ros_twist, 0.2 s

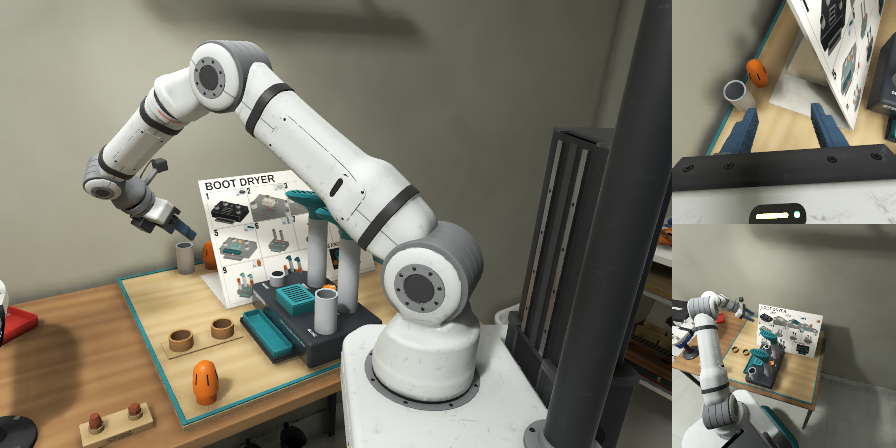R 519 -456 170, -42 -57 -71, -81 58 1, 60. Base. Camera 228 565 574, -6 -94 -35, -100 5 3

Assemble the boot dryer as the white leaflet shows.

twist: {linear: {x: 0.098, y: -0.186, z: -0.098}, angular: {x: -0.01, y: 0.01, z: 0.23}}
gripper: {position: 0.060}
cmd_vel: {linear: {x: 0.000, y: 0.000}, angular: {z: 0.00}}
